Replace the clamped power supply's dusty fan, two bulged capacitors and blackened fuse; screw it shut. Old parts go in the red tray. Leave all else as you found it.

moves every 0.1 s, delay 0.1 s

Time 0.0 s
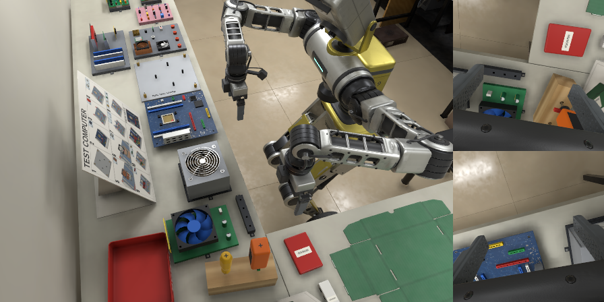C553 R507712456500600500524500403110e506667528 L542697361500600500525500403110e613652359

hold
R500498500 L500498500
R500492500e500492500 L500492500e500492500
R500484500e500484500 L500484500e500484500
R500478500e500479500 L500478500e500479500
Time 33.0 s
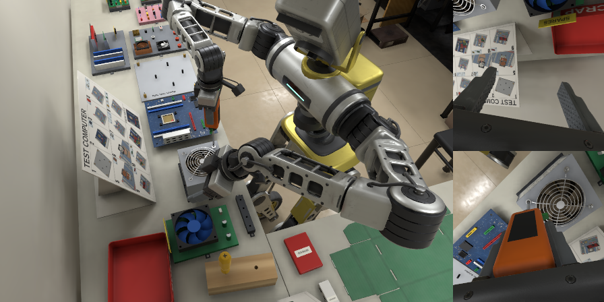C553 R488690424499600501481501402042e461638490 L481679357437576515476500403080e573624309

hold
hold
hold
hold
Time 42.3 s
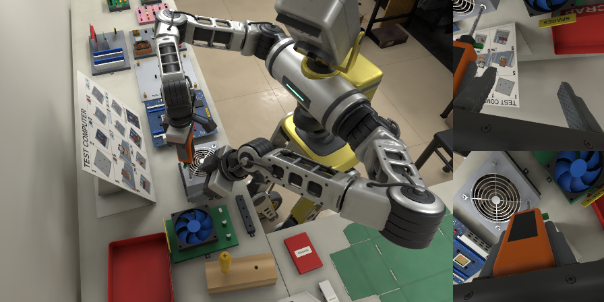C553 R471690391500600500482500402042e459638462 L480679357437576515476500403080e573624309

R492491530
R488496543
R486498548e503502549
R488501542
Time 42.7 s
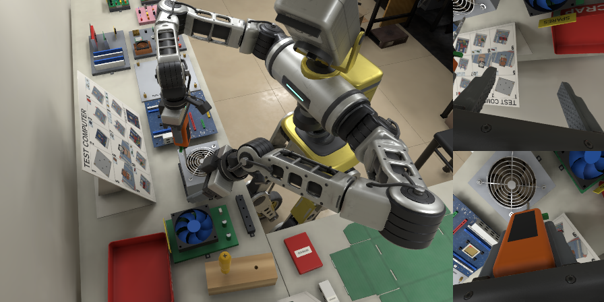C553 R467686402500600500482500402042e459637474 L480679357437576515476500403080e573624309

R492503531
R496503516
hold
hold
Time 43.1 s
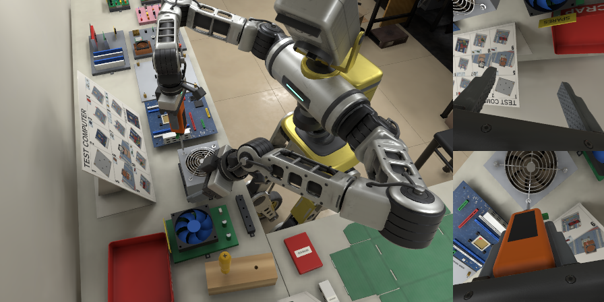C553 R463687416500600500482500402042e460639488 L480679357437576515476500403080e573624309

hold
R499504500
R499509500
R500513500
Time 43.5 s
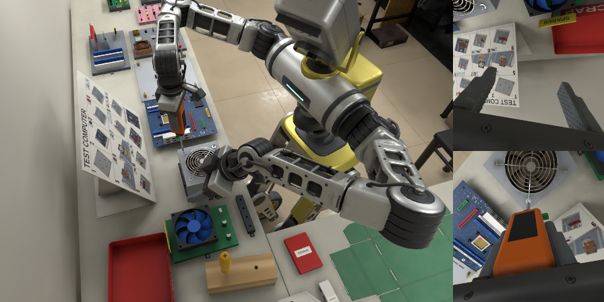C553 R463687416500600500482500402042e460640488 L480679357437576515476500403080e573624309

R500513499
R500508499
hold
R499509500
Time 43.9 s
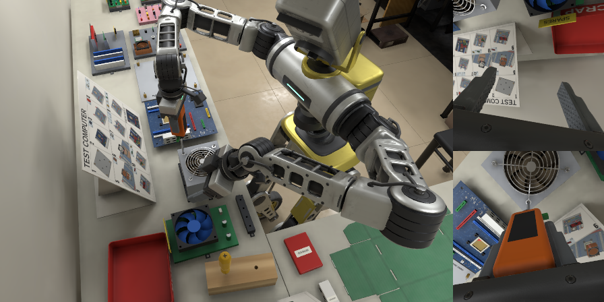C553 R463690416500600500482500402042e460641488 L481679357437576515476500403080e573624309

R499509500499500500500
hold
hold
hold
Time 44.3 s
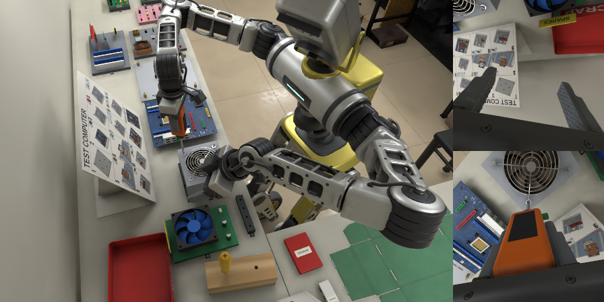C553 R463690416500600500482500402042e460641488 L481679357437576515476500403080e573624309

hold
R499509500
hold
hold
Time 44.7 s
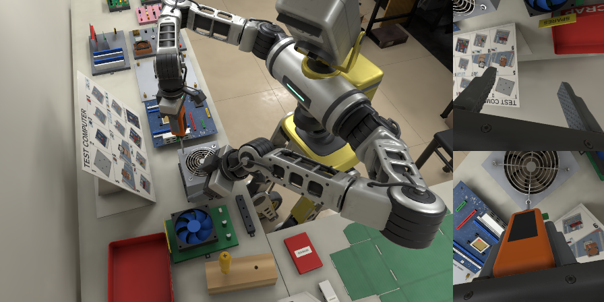C553 R463690416500600500482500402042e460641488 L481679357437576515476500403080e573624309

R499509499
hold
hold
R499509500
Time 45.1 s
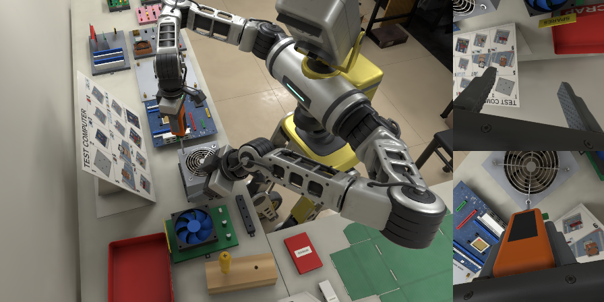C553 R463690416500600500482500402042e460641488 L481679357437576515476500403080e573624309

hold
hold
hold
R499509499
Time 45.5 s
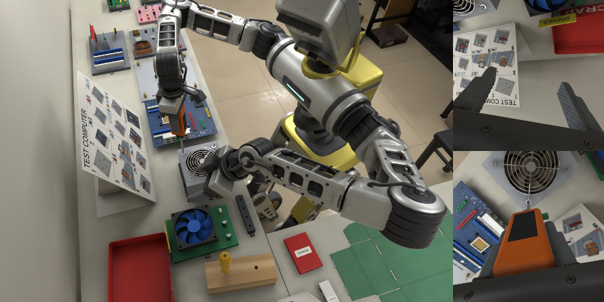C553 R463690416500600500482500402042e460641488 L481679357437576515476500403080e573624309

hold
hold
hold
R499495500 L494499515501500502508e490493506
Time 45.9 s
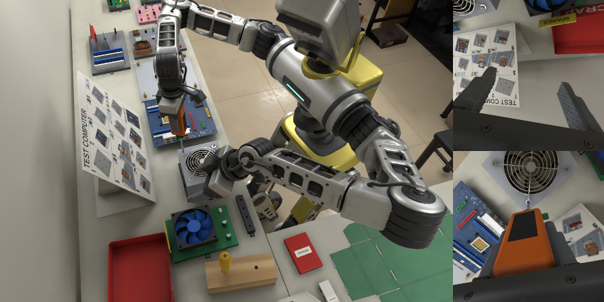C553 R463690416500600500482500402042e460641488 L481679357437576515476500403080e573624309

R498481500 L489498532502499505500e478488512
R493471504 L486497545502499508500e468488517
R488470508 L486496551502499510500
R476473514 L485496554502499510500
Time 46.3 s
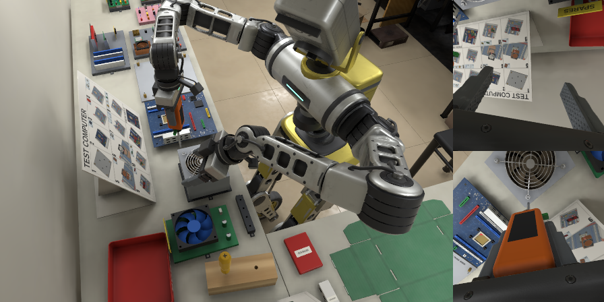C553 R461682417500600500482500402042e460638488 L476678372431570516478500403088e565620313

R466475519 L483496555503499510500
R468479519 L483496555503499510500e455504530
R476483514 L484495554503498510500e456504535
R488490508 L485495554503498510500e458506538
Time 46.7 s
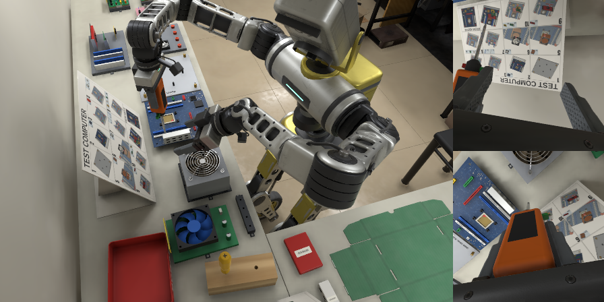C553 R448672424500600499482499402042e462637492 L468677395421559516479499402088e546620324

L485496554503499510500e461509541
L483497552502499510500e466509543
L480499548502499509500e470512544
L473506536501500506500e477515535
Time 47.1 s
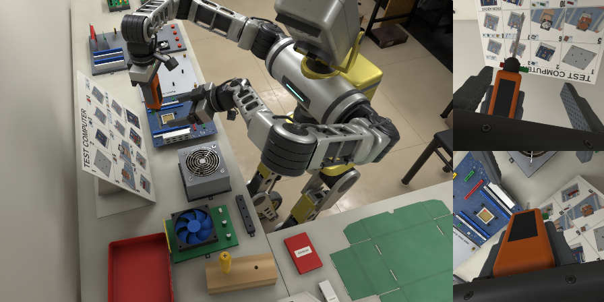C553 R446670425500600500482500402042e462636493 L460675418413546516481500402088e528623342

L466513522501500503500e482519525
L465515510e487518517
L471514505
R500499500 L484509502
